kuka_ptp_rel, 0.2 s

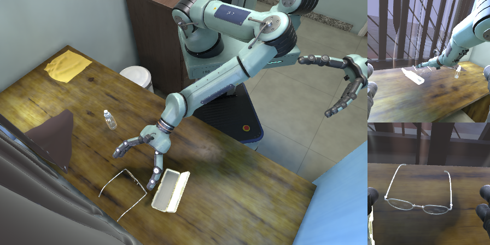R joints -37 82 -78 127 161 31 -22, 576 -523 90, 46 -68 -57, -79 -61 8, 146, tips 0 -85 177, 15 84 178, -15 84 178. L joints 16 25 -1 123 46 87 -71, 510 89 334, 16 -98 -7, -95 -18 25, 152, tips 0 92 177, 15 -91 178, -15 -91 178. Torso joints 473. Camera 930 -390 904, -53 7 -84, 17 99 -2

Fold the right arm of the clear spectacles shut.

R: PTP_REL {A1 1.25, A2 5.03, A3 -0.16, A4 -3.38, A5 -2.20, A6 -1.03, A7 7.54}
R: GRIP(146.2)
L: PTP_REL {A1 0.03, A2 0.06, A3 0.00, A4 0.05, A5 0.02, A6 -0.03, A7 -0.12}
SET_torso({t1 0.8})
